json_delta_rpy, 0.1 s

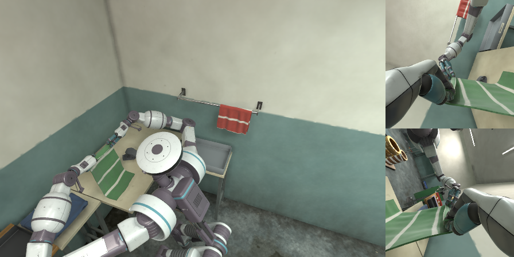R 673 -141 1106, 44 63 -64, -44 77 45, 0, tips 19 48 153, 30 62 155, 3 63 155. L 652 53 1109, 57 -51 -64, 28 85 -44, 0, tips 18 -50 153, 30 -63 155, 5 -65 155. Base. Camera -344 633 2093, 35 -72 -59, -90 -44 1

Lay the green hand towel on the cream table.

{"right": {"position": {"x": 13.0, "y": 1.2, "z": -10.3}, "rotation": {"roll": -0.4, "pitch": 0.9, "yaw": -0.1}}, "left": {"position": {"x": 13.4, "y": 1.4, "z": -10.2}, "rotation": {"roll": -0.2, "pitch": 0.7, "yaw": 0.1}}}
